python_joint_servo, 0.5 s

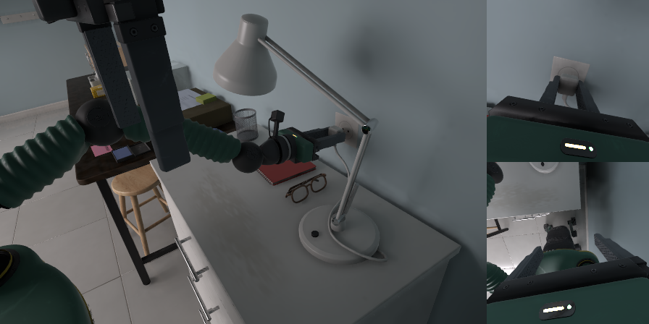R joints -3 -3 7 72 0 111 10, 353 -145 399, 0 0 -100, 0 -100 0, 110. L joints 7 67 36 66 9 -34 -40, 865 49 131, 98 -13 -12, -13 -99 0, 35. Torso joints 526. Base. Camera 289 -412 508, 45 73 -52, 80 -58 -12
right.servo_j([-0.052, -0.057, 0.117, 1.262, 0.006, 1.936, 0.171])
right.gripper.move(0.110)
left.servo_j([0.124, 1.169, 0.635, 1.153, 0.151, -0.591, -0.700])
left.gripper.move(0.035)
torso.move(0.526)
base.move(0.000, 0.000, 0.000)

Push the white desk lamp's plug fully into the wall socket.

right.servo_j([-0.051, -0.056, 0.116, 1.261, 0.007, 1.936, 0.170])
left.servo_j([0.092, 1.210, 0.623, 1.048, 0.163, -0.538, -0.713])
left.gripper.move(0.000)
